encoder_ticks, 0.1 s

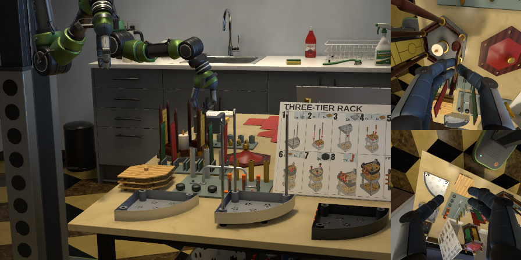R joints 22 3 137 -25 -104 -155, 402 -400 416, 0 0 -100, -49 87 0, 45, tips 0 -31 145, 12 31 147, -12 31 147. L joints -16 11 84 -10 -65 -161, 556 93 183, -14 0 -99, 99 1 -14, 0, tips 0 8 144, 12 -7 146, -12 -7 146. Torso joints 836. Base. Camera 1209 -2120 639, -29 93 -22, 96 29 -2
2300,2077,3604,1769,861,283,45,0,-31,145,12,31,147,-12,31,147,1861,2177,3009,1935,1303,212,0,0,8,144,12,-7,146,-12,-7,146,836,0,0,2048

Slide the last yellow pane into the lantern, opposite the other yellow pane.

2300,2077,3604,1769,861,283,45,0,-32,145,12,30,146,-12,30,146,1860,2176,3001,1934,1312,214,0,0,-14,132,12,13,135,-12,14,135,836,0,0,2048
